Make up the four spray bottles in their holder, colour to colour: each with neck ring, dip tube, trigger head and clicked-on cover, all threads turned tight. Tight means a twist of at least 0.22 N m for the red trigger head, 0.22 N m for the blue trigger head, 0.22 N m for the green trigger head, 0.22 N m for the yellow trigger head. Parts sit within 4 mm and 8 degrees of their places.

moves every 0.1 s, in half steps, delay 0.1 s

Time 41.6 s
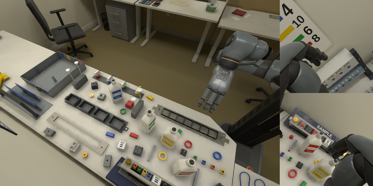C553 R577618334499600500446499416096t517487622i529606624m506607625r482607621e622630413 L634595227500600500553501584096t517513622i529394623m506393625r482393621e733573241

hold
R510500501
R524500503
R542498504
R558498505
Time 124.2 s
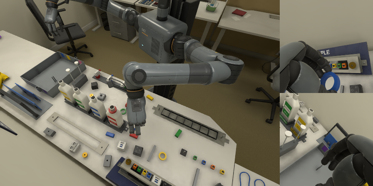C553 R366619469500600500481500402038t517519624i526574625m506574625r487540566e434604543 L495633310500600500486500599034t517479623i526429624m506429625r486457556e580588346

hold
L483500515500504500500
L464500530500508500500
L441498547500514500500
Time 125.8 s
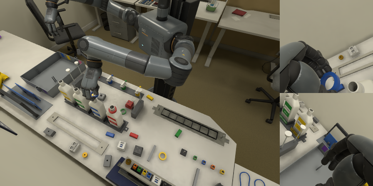C553 R366619469500600500481500402038t517519624i526574625m506574625r487540566e434604543 L443632352501600500526500597034t517479623i526429624m506429625r486457556e534590346

hold
L502498500
hold
hold
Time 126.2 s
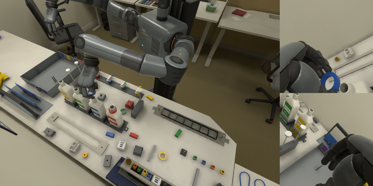C553 R366619469500600500481500402038t517519624i526574625m506574625r487540566e434604543 L440632354500600500528500596034t517479623i526429624m506429625r486457556e531590347

hold
L496518502
L494536502
L492546502
L492542502
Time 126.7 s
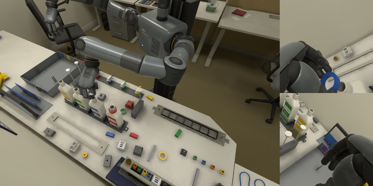C553 R366619469500600500481500402038t517519624i526574625m506574625r487540566e434604543 L439636354501600500528500596034t517479623i526429624m506429625r486457556e530592347

L496534502t500491499m500506498
L500526500
L500524500
L500526500
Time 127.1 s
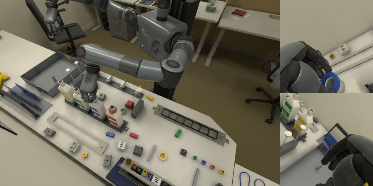C553 R366619469500600500481500402038t517519624i526574625m506574625r487540566e434604543 L438644355501600500528500596034t516480623i526429624m506429624r486457556e529595347

L500530500
L500532500
L500520500
hold
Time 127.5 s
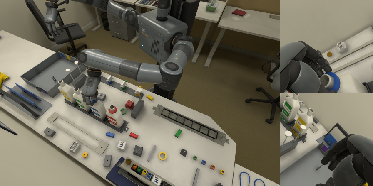C553 R366619469500600500481500402038t517519624i526574625m506574625r487540566e434604543 L438650355500600500528500596034t516480623i526429624m506430624r486457556e529597346

hold
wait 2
Lt500495499i500502500m500503499
Lt500501500i500501500m500501500
Li500499500m500499500
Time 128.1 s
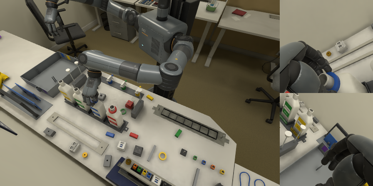C553 R366619469500600500481500402038t517519624i526574625m506574625r487540566e434604543 L438651355500600500528500596034t516480623i526429624m506429624r486457556e529598346

Lt500501500i500498500m500498500
Lt500501500i500497500m500497500
Lt500503500i500497500m500497500
Lt500508500i501492500m500491500r500502504
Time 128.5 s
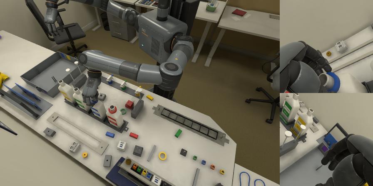C553 R366619469500600500481500402038t517519624i526574625m506574625r487540566e434604543 L438651355500600500528500596038t516482624i526427625m506427625r486457556e529598346

Lt501506500r500503506
Li501494500r500503507
Lr500501506
Lr500500504
